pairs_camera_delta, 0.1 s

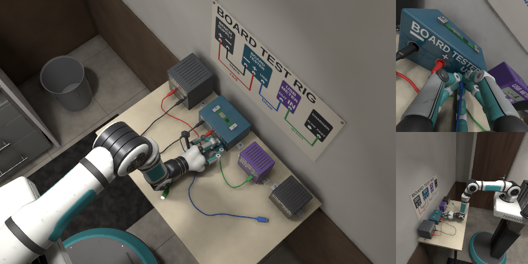R 71 46 1421, 79 -40 46, 50 86 -11, 6, tips 0 -11 144, 10 -2 143, 4 11 144, -7 7 143, -10 -4 143. Base. Camera 1369, -1 -39 -92

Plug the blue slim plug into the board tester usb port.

position x=+0 y=+0 z=-2 rotation rx=-0.7 ry=-1.5 rz=+0.4 grip=+13 thumb thumb_x=+0 thumb_y=-10 thumb_z=+1 index index_x=+9 index_y=-4 index_z=+2 middle middle_x=+8 middle_y=+5 middle_z=+2 ring ring_x=-5 ring_y=+10 ring_z=+3 little little_x=-9 little_y=-2 little_z=+2
